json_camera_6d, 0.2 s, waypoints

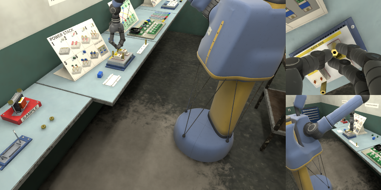R -186 -366 1472, -1 77 63, 81 -37 46, 0, tips 0 -13 175, 15 13 178, -15 -1 174. Base. Camera 1579, 3 -77 -63
{"arm": {"position": [-0.186, -0.366, 1.472], "rotation": [-0.590, -0.518, 0.619, 0.807, -0.366, 0.463], "gripper": 0.000, "thumb": [0.000, -0.013, 0.175], "index": [0.015, 0.013, 0.178], "middle": [-0.015, -0.001, 0.174]}, "base": [0.000, 0.000, 0.000]}

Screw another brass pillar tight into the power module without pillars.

{"arm": {"position": [-0.192, -0.367, 1.472], "rotation": [0.199, -0.618, 0.761, 0.980, 0.141, -0.141], "gripper": 0.000, "thumb": [0.000, 0.000, 0.169], "index": [0.015, -0.003, 0.171], "middle": [-0.015, -0.005, 0.172]}, "base": [-0.001, 0.000, 0.000]}
